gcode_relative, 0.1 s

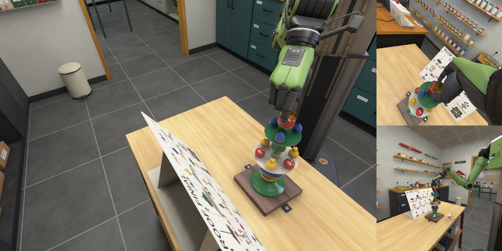R 552 -210 1084, 3 9 -100, 94 -34 0, 22, tips 15 21 124, 15 72 125, 6 43 74, -10 40 66. Camera 975 -286 1403, -68 -28 -67, -31 95 -8

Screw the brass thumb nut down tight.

G91 G1 X0.3 Y0.4 Z0.5 A-1.7 B0.5 C2.9 S21.6
